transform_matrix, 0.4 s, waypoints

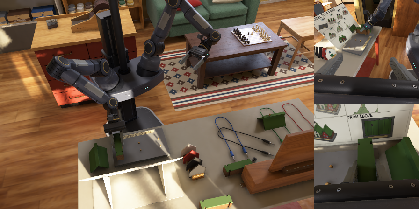R 539 -320 75, 73 -25 -64, -32 -95 0, 36. L 418 215 293, 14 -90 -41, -98 -5 -21, 110. Base. Camera 1340 -525 1148, -62 35 -70, 53 85 -4
right matrix: 0.605 -0.324 0.727 0.539 -0.206 -0.946 -0.251 -0.320 0.769 0.002 -0.639 0.075; gripper: 0.036
left matrix: -0.165 -0.977 0.136 0.418 -0.431 -0.053 -0.901 0.215 0.887 -0.208 -0.412 0.293; gripper: 0.110
base: 0.000 0.000 0.000

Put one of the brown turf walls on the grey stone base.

right matrix: 0.606 -0.310 0.732 0.539 -0.195 -0.951 -0.241 -0.320 0.771 0.004 -0.637 0.069; gripper: 0.000
left matrix: -0.166 -0.977 0.137 0.417 -0.431 -0.053 -0.901 0.215 0.887 -0.209 -0.412 0.293
